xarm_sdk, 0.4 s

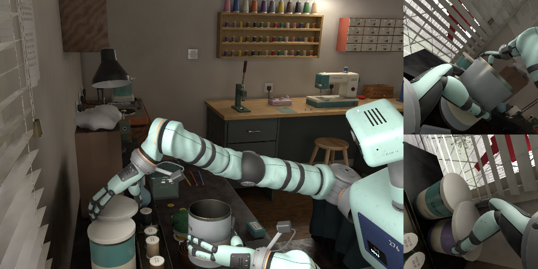R 786 -138 132, 14 -27 -95, 94 35 4, 81, tips 13 -12 102, 18 97 100, 3 95 104. L 593 -44 99, 22 -98 0, -98 -22 -1, 81, tips 13 11 103, 18 -89 104, 4 -86 105. Camera 789 618 539, -24 -92 -29, -97 25 2
right.set_servo_cartesian([785.5, -138.1, 131.6, 177.6, 17.7, 109.7])
right.set_gripper_position(850)
right.move_thumb(13.1, -11.5, 102.2)
right.move_index(17.9, 96.9, 100.3)
right.move_middle(3.3, 95.4, 103.5)
left.set_servo_cartesian([593.3, -44.0, 99.3, -90.2, -89.3, -167.1])
left.set_gripper_position(850)
left.move_thumb(12.8, 11.3, 102.7)
left.move_index(17.7, -88.8, 104.3)
left.move_middle(3.8, -86.4, 105.4)

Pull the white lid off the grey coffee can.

right.set_servo_cartesian([785.5, -138.1, 131.4, 177.6, 17.7, 109.7])
right.move_thumb(13.2, -22.3, 96.4)
right.move_index(18.0, 105.5, 93.6)
right.move_middle(3.3, 103.9, 96.4)
left.set_servo_cartesian([593.5, -44.0, 99.4, -89.6, -89.3, -167.6])
left.set_gripper_position(747)
left.move_thumb(13.1, -20.5, 104.7)
left.move_index(17.4, -64.6, 108.3)
left.move_middle(4.0, -70.5, 105.3)
